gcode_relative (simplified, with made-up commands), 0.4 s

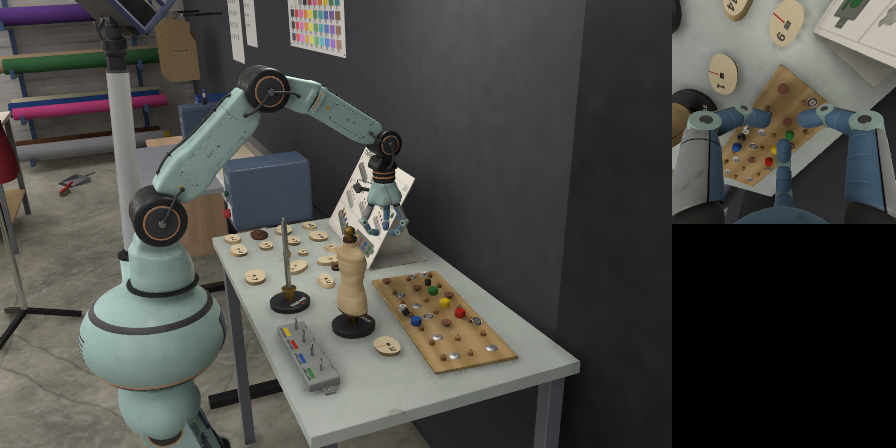R 573 26 159, 0 0 -100, 100 0 0, 34, tips 0 -25 133, 22 12 133, -22 12 133. Base. Camera -77 -1394 782, 32 88 -35, 93 -35 -5

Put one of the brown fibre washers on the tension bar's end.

G91 G1 X1.6 Y-0.4 Z-36.4 A0.0 B0.2 C-0.5 S33.6
